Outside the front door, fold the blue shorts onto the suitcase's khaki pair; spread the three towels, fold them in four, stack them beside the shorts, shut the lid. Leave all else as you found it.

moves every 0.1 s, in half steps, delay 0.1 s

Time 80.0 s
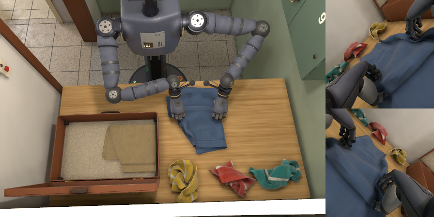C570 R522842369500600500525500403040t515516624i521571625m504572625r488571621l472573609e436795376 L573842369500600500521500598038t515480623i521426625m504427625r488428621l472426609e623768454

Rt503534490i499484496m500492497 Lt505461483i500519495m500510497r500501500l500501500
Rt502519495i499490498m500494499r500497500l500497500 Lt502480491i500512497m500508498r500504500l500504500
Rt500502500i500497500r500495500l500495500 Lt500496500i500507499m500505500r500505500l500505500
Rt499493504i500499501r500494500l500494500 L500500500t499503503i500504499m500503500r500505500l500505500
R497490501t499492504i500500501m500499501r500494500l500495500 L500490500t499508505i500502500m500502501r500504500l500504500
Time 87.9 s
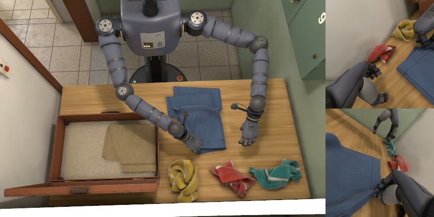C570 R543840322507600498593493463000t515539624i521552626m502548624r488547622l472549609e451785376 L601822329500600500516500599054t515488624i521419625m504418625r488418621l472416609e618768432

R506504484495494487500
R505510486495492487500e504510505
R504512483494492484500e504510505
R503512485495494487500t507545472i496471484m503488494e507512507
R502510489497496491500e510510507
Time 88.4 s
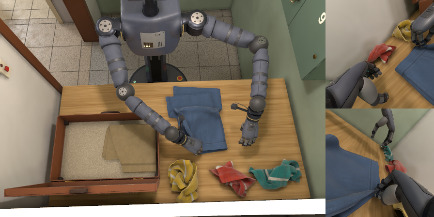C570 R544841318520598494593479470000t515539624i521552626m502548624r488547622l472549609e452788377 L601822329500600500516500599054t515488624i521419625m504418625r488418621l472416609e618768432

R503504495497498493500
hold
hold
hold
R498500499503500509500t505543475i495473486m501489493r500501500l500501500
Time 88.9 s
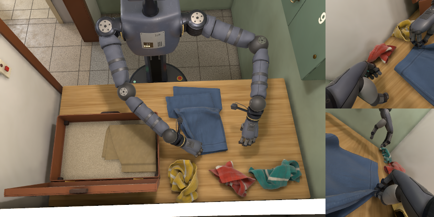C570 R545842316525596492592474472000t516539624i523552626m504548625r488547622l472549609e453789378 L601822329500600500516500599054t515488624i521419625m504418625r488418621l472416609e618768432

R498500499507500519500t502527487i497485493m500498497r499507501l499506501
R498498499508500524500t500502497i498503498m500511500r500513500l499513501
R497500498508500524500t499489500i499510499m500513500r500516500l500515500
R496498499505500518500t500487501i500513499m501516501l501510499
Rt500486501i500512499m500512500r500507500l501506499
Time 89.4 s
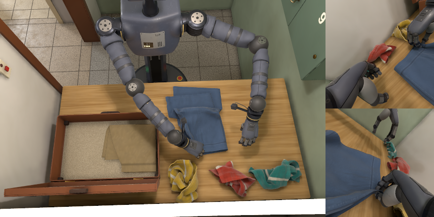C570 R544843316508600498595492471008t515536623i521559625m504559625r487561622l472562610e465783380 L601822329500600500516500599054t515488624i521419625m504418625r488418621l472416609e618768432

Rt500495500i500505500m500505500r500503500l501504500
hold
Rt500502500i500498500m500498500l500502500
Ri500498500
Ri500499500
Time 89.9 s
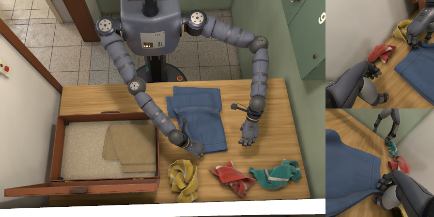C570 R544843316506600498596494471023t515528624i521566625m504566625r487566622l473568609e467781381 L601822329500600500516500599054t515488624i521419625m504418625r488418621l472416609e618768432

R494500501
R487502501500502500500
R477502502500504500500
R473502504500506500500
R471502504500506500500
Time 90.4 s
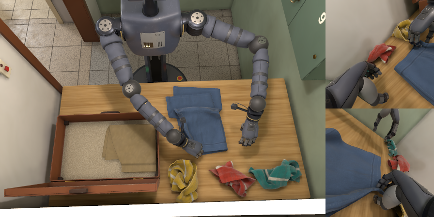C570 R540843317506600498595494469022t515529624i521565625m504565625r487566622l472568609e460783378 L601822329500600500516500599054t515488624i521419625m504418625r488418621l472416609e618768432

R472500505501506498500
R475496505503510499500
R478490504502512501500e458486486
R482482505500518500500e458474484
R488478507501526498500
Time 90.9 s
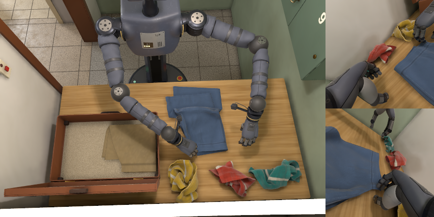C570 R534842318506600498592494461022t515529624i521565625m504565625r487566622l472568609e447783374 L601822329500600500516500599054t515488624i521419625m504418625r488418621l472416609e618768432

R496476507503530499500
R502476504503530499500
R506476502503530499500
R511478502503530499500
R513480502503528499500
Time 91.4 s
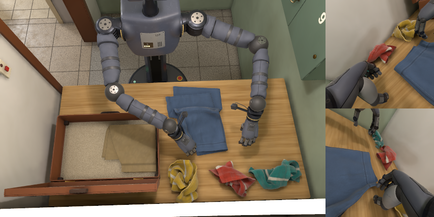C570 R533836319506600498578494437022t515529624i521565625m504565625r487566622l472568609e441775371 L601822329500600500516500599054t515488624i521419625m504418625r488418621l472416609e618768432

R516482501501528498500e518500502
R516482501501530498500e519504503
R516482501503530499500e523504506
R516480501502530501500e526506508
R516482501502528501500
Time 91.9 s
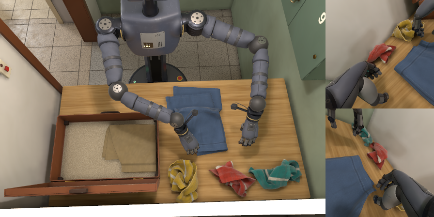C570 R538831319506600498558495419022t515529624i521565625m504565625r487566622l472568609e446774372 L601822329500600500516500599054t515488624i521419625m504418625r488418621l472416609e618768432

R512486501500522500500
R509490501501516498500
R503496502500510500500
R502498501
hold
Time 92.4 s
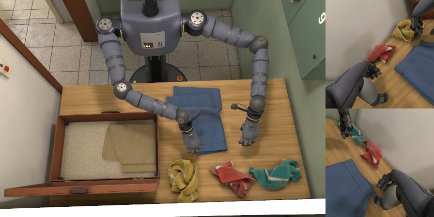C570 R540828319506600498544496410022t515529624i521565625m504565625r487566622l472568609e451774373 L601822329500600500516500599054t515488624i521419625m504418625r488418621l472416609e618768432

hold
R498500499
R494500498 L494500498 B500500502
R492500502 B501500504
R491500503 L491500499 B503500508
R491500503500502500500 L490500500500502500500 B504500512
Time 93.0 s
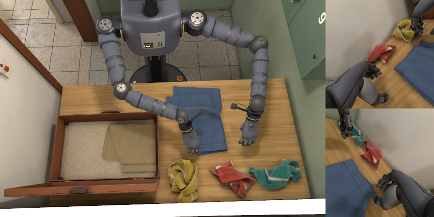C570 R540828320506600498545495411022t515529624i521565625m504565625r487566622l472568609e451774373 L601822330500600500515500599054t515488624i521419625m504418625r488418621l472416609e618768432

R486500503 L487500498e499492494 B504500515
R479500503500504500500 L482500495500504500500 B505500516
R472498503500506500500 L472498491500506500500 B505500518
R466500501502506501500 L466500486500506500500 B506500520
R462500499502506501500 L465500484500506500500 B506500522
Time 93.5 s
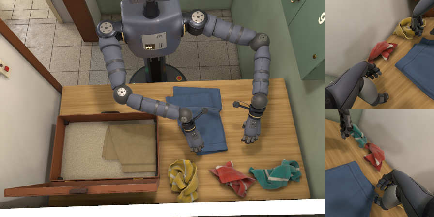C570 R544828321506600498547495412022t515529624i521565625m504565625r487566622l472568609e452774367 L605822333500600500513500599054t515488624i521419625m504418625r488418621l472416609e620768435

R461500498500508500500 L463500483500508500500 B507500523
R458500498500508500500e458492491 L459500482500508500500 B507500523
R453500498500508500500 L457498481500508500500 B507500522
R452500496500508500500 L455498477500508500500 B506500521
R453500495500508500500 L456498475500508500500 B506500521
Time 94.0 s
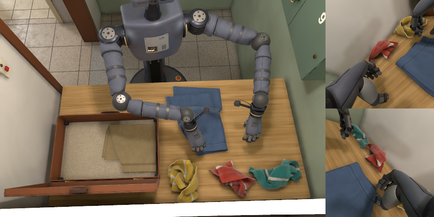C570 R546828322506600498548495412022t515529624i521565625m504565625r487566622l472568609e451773358 L606822334500600500511500599054t515488624i521419625m504418625r488418621l472416609e622769437

R456498494500508500500 L460500478500508500500 B506500519
R460500495502508501500 L463500480500508500500 B505500517
R461500493502508501500 L466500479500508500500 B504500514
R466500494500506500500 L467500480500506500500e491496477 B503500512
R470500494500504500500 L471500483500504500500 B503500508
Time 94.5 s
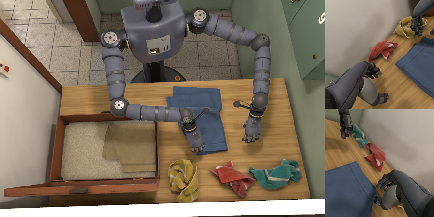C570 R545828321506600498547496412022t515529624i521565625m504565625r487566622l472568609e449773351 L605822333500600500512500599054t515488624i521419625m504418625r488418621l472416609e622770436

R475500495500504500500 L477498484498504499500 B502500505
R480500494500504500500 L483500486500504500500
R486500495500504500500 L486500488500504500500
R489498498 L490498493
R492498497 L493498496
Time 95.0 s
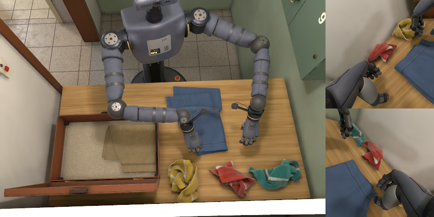C570 R541828320506600498545496411022t515529624i521565625m504565625r487566622l472568609e446774349 L602822330500600500514500599054t515488624i521419625m504418625r488418621l472416609e620770433

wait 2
R500500500
hold
L499500502
hold
Rt500495500i500505500m500505500r500505500l500505500 L500500500t500503500i500497500m500497500r500497500l500497500
R503502499500502500500t500486500i500513500m500513500r500512500l500513500 L497502498500506500500
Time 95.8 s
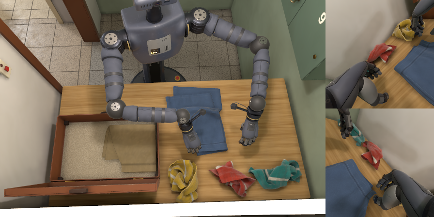C570 R540828319506600498545496411022t515529624i521565625m504565625r487566622l472568609e445774349 L601822330500600500515500599054t515488624i521419625m504418625r488418621l472416609e620770432

R506502499502504501500t500479500i500521500m500518500r500519500l499521500 L491506496499514502500
R508504498502506501500m500517500r500514500l500516500 L484510494499522502500
R513506499501508503500r500511500 L482512490497528501500
R513508499502510504500t500496500l501502499 L480512491497532501500
R514508497503510502500 L480514491499532502500
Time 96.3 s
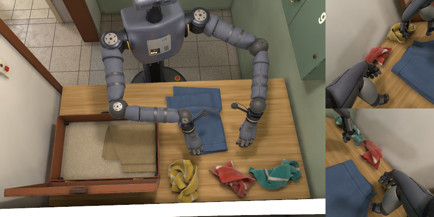C570 R542829319505600499541497409063t515508624i521586625m504586625r487585622l472589609e449774349 L599823328499600499529501596060t515491624i521416625m504416625r488415621l472413609e619772430

R514506497503508502500 L480514491499530502500
R513506499502508504500 L477514492497530501500
R513506499502510504500 L480512491497532501500
R513506499502510501500l499503499 L480514491499532502500
R512506496502508501500 L480514491499532502500
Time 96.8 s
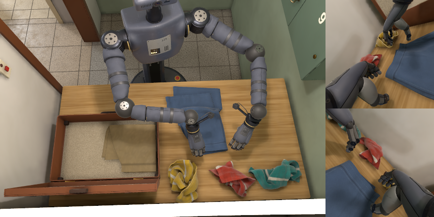C570 R546831319501600501533501405066t515506624i521587625m504587625r487588622l473587610e456775351 L593827326498600498556503583060t515491624i521416625m504416625r488415621l472413609e615776424

R512508496502508504500 L480514491497532501500
R512508496502510504500 L480514491497530501500
R513508499502510501500 L481514492497530501500
R511512498502508501500 L483516493499526502500e477502473
R509516497502506501500 L483520496499520502500
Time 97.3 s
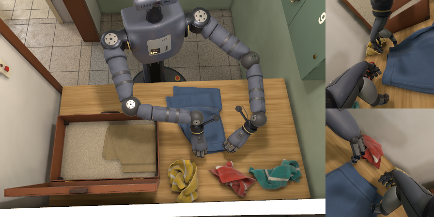C570 R549833318500600503524503403066t515506624i521587625m504587625r487588622l473587610e463776353 L587831323496600497578505563060t515491624i521416625m504416625r488415621l472413609e609780416

R508518496502504501500 L488520497498516503500
R508518498 L487522498498516503500
R506520499502502501500 L491522499498512503500
R506518499 L493522500499510502500
R503516499500502500500 L496518499
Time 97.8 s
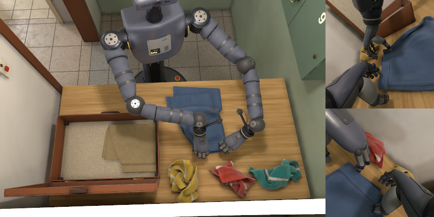C570 R551838317499600505521505402066t515506624i521587625m504587625r487588622l473587610e467778355 L584837322493600496587508549060t515491624i521416625m504416625r488415621l472413609e604783411

R500516500 L497516498
R500516500 L500516500
R500514500 L500516500
R500514500 L500514500
R500514500 L500514500
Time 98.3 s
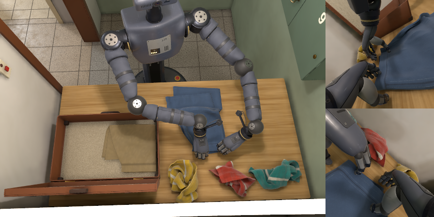C570 R552842317499600505520505402066t515506624i521587625m504587625r487588622l473587610e469781356 L583842322493600496588509547060t515491624i521416625m504416625r488415621l472413609e602785410

R500514500 L500514500
R500512500 L500514500
R499510502e500498500 L499512502
R499508502 L499510502
hold
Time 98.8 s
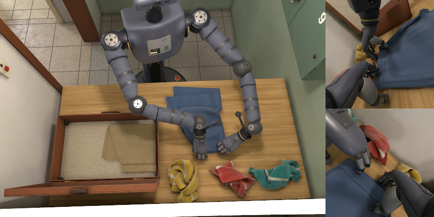C570 R552846317499600505520505402066t515506624i521587625m504587625r487588622l473587610e469782357 L583845322492600496588509547060t515491624i521416625m504416625r488415621l472413609e601787409

L500506500
Li500499501
hold
Rt500505500i500495500m500496500r500496500l500500499 Lt500494500i500505500m500504500r500504500l500504500
R499504502t500506500i500494500m500495500l500499499 L500506500499500504500i500504500m500505500r500505500l500505500
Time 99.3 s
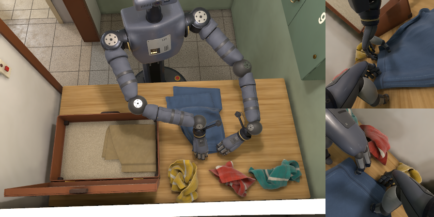C570 R552846317499600505520505402065t515507624i521587625m504588625r487588622l473587610e469782357 L583845322493600496588508547060t515491624i521416626m504416625r488415621l472413609e601787409

R499504504r500496500l499500499 L497506498497500508500i500504500m500505500r500505500l500505500
R499502504503500499500t500505500i500495500m500495500r500495500l499502499 L494506498496500507500t500495500i500505500m500505500r500505500l500505500
R499502504t500505500i500495500m500495500r500495500l499503498 L494508498t500495500i500505500m500505500r500505500l500505500
R498504506t500505500i500495500m500495500r500495500l499503498 L494508498499500504500i500505500m500505500r500505500l500505500
R498504506502500501500t500504500i500495500m500495500r500495500l499508498 L492510497498500506500t500495500i500505500m500505500r500505500l500505500
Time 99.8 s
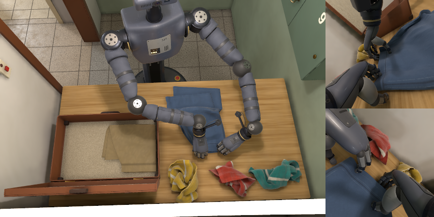C570 R552846319499600506520506402051t515513624i521580625m504580625r487580622l474582611e469782356 L582845322489599494587512547051t515489624i521423626m504424625r488423622l472422609e601788410

R499504504t500504500i500495500m500495500r500495500 L492510497t500494500i500506500m500505500r500505500l500505500
R499504504503500502500t500504500m500495500r500494500 L492510497498502506500i500506500m500505500r500505500l500505500
R498504506t500504500i500495500m500495500r500494499 L492510497498502506500t500499500i500506500m500505500r500505500l500505500
R498504506503500499500t500504500m500495500r500494499 L492512497497500508500i500506500m500505500r500505500l500505500
R498504506504500501500t500504500i500495500m500495500r500494500 L492512497496500507500i500506500m500505500r500505500l500505500
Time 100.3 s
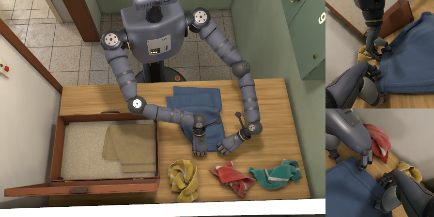C570 R551846320498600507520507402041t515518624i521575625m504574625r487572622l472590609e468782356 L581845321486599492587516547042t515488624i521432626m504431625r488431622l472430609e600788409

R498504506t500504500i500495500m500495500 L494512498496500507500i500506500m500505500r500505500l500505500
R499504504504500501500t500504500i500495500m500495500r500495500 L495514497497500508500i500506500m500505500r500505500l501506500
R499504504504500501500t499504500i500495500m500495500r500494500 L494514498497500508500i500506500m500505500r500505500l501506500
R499504504504500501500t499504500i500495500m500495500r500494500 L491514496i500506500m500506500r500505500l500506500
R499504504506500502500t500505500i500495500m500494500r500494500 L491514496i500507500m500506500r500505500l500505500
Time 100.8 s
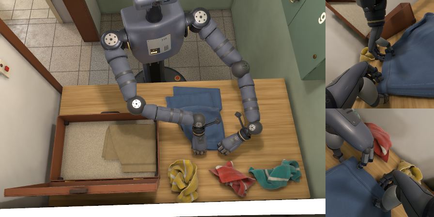C570 R551846322498600510520510402031t515522625i521570626m504567626r487565622l472590609e468782356 L580844320482598489586521547037t515491624i521441626m504439626r488439622l473438609e600790409

R499506504506500502500t500505500i500494500m500494500r500494499 L491514496i500507500m500506500r500505500l500505500
R499506504506500502500t500505500i500494500m500494500r500494499 L491514496i500507499m500506499r500505500l500506500
R498506506506500502500t500505500i500494500m500494500r500494500 L489512498i500507498m500506499r500505500l500506500
R498504506506500502500t500506499i500493499m500493499r500495500 L492512497i500506499m500505500r500505500l500506500
R498504506t500506499i500493499m500493499r500494500 L494512498m500504500r500505500l500505500
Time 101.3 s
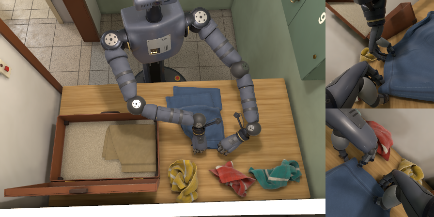C570 R550846323497599514520514403019t515527625i521563626m504560626r487558622l472590609e468782356 L578844319482598489586521546027t515491624i521451625m504448625r488446622l472447609e599790409

R499504504t500505500i500494500m500493499r500494499 Lm500505500r500505500
R501502503i500495500m500494499r500494500 Lt501475498i499506498m500504498r500505500
R501502503t500505500i500495500m500494499r500494500 Lt503458490i498515493m501508495
Rt500507499i500494499m500493499r500495500 Lt506447480i497522487m501511493
Rt500508499i500494499 Lt505460481i497520488m501511495
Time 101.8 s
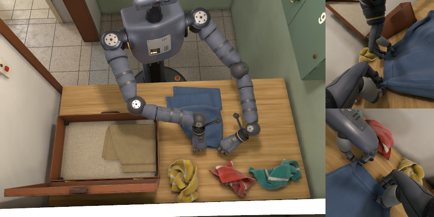C570 R550846325497599515520515403008t515531625i521555626m504553626r487550622l472590609e468782356 L577845319481598489586522546000t515471623i520456623m504455623r488453622l472451609e599790409

Rt500503499i500494499m500494499
Rm501497499 Lt505462481
Ri500494499 Lt505462481
Rt501512497i500495498m501495497 Lt506462480
Rt503529489i499487494m501490495l501499500
